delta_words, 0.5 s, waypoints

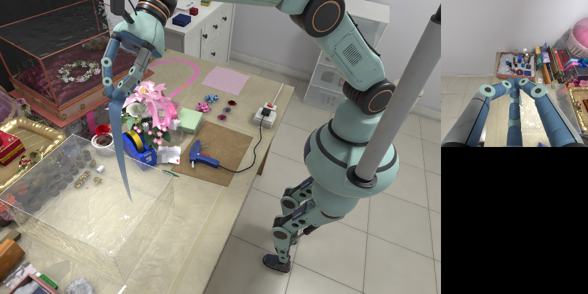R -160 327 441, -32 60 -73, -67 40 62, 0, tips 0 -7 148, 6 2 149, -8 5 150. Camera 925, 6 72 70, 100 -9 0

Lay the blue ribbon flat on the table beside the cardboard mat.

R right 33 down 8 near 75 tipaway 1 open 10t500514492i481490488m521487487
